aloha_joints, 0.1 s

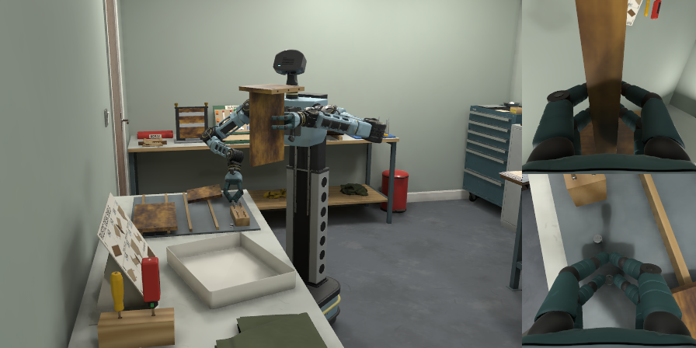R joints 32 51 -71 124 24 -58 132, 419 -88 38, 47 32 -82, 55 -83 -1, 0, tips 19 -6 130, 19 7 130, -19 13 131, -19 -13 131. L joints 52 77 -42 125 18 -37 -23, 598 274 459, 99 -17 0, 17 99 0, 8, tips 18 9 130, 19 -16 130, -19 -16 130, -19 9 130. Torso joints 732. Base. Camera 2234 1468 759, -77 -59 -24, -61 80 0
[0.916, 1.342, -0.733, 2.185, 0.314, -0.648, -0.395, 0.08, 0.018, 0.009, 0.130, 0.019, -0.016, 0.130, -0.019, -0.016, 0.130, -0.019, 0.009, 0.130, 0.566, 0.892, -1.239, 2.165, 0.416, -1.011, 2.309, 0.00, 0.019, -0.006, 0.130, 0.019, 0.007, 0.130, -0.019, 0.013, 0.131, -0.019, -0.013, 0.131, 0.732, 0.000, 0.000, 0.000]

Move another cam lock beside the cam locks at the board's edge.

[0.914, 1.343, -0.730, 2.188, 0.306, -0.647, -0.389, 0.00, 0.018, -0.021, 0.110, 0.019, 0.031, 0.089, -0.019, 0.030, 0.092, -0.019, -0.035, 0.087, 0.563, 0.891, -1.240, 2.161, 0.412, -1.007, 2.309, 0.00, 0.019, -0.004, 0.130, 0.019, 0.004, 0.128, -0.019, 0.008, 0.129, -0.019, -0.007, 0.129, 0.732, 0.000, 0.000, 0.000]
